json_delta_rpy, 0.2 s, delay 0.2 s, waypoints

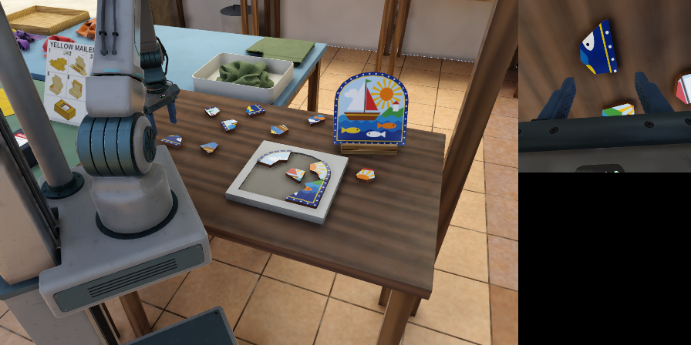R 203 439 60, 0 0 -100, -86 -51 0, 72. Base. Camera 65 -648 690, 30 73 -62, 91 -41 -3

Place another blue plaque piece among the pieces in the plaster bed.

{"arm": {"position": {"x": -56.0, "y": 58.2, "z": -19.8}, "rotation": {"roll": 0.0, "pitch": 0.0, "yaw": 3.0}}, "base": {"forward": 0.1, "left": 0.0, "turn_left": 0.0}}
